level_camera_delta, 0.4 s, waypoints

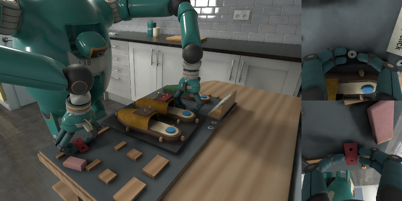R -217 372 467, -19 97 18, -68 0 -73, 31, tips 0 -24 129, 12 23 130, -12 24 130. L 149 379 700, -1 100 0, 75 1 -66, 23, tips 0 21 129, 12 -19 131, -12 -19 130. Base. Camera 1192, 0 43 90, 100 0 0

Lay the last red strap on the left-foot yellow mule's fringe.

R500502500500499499489t500506500i500495500m500495500 L500504500500500500499t500500500i500500500m500500500 B500500500
